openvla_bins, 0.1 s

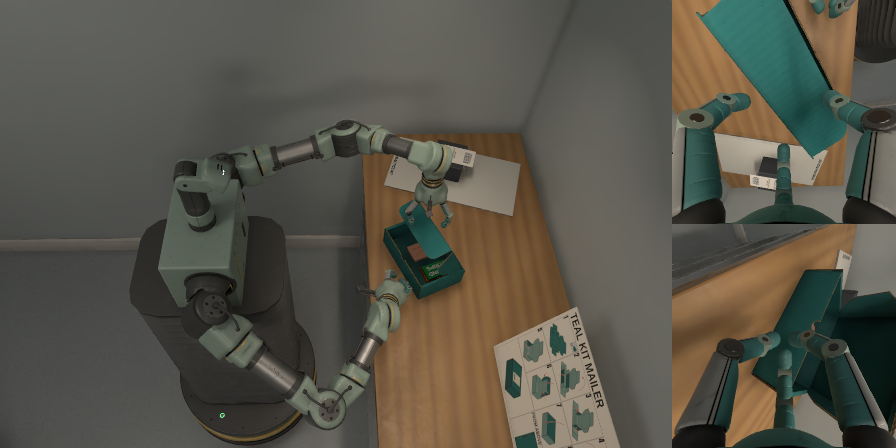R 181 174 1630, 23 -31 92, 63 -68 -38, 14, tips 0 -14 146, 12 7 147, -14 9 147. L 274 -25 1572, 8 62 78, -94 30 -15, 88, tips 0 56 146, 43 -26 146, -43 -25 147. Base. Camera 2356, 0 -57 -82

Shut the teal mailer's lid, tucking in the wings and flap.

136 137 115 125 124 131 21 128 128 128 128 128 128 128 128 128 124 124 129 120 117 119 147 128 127 128 128 128 128 128 128 128 128 128 128
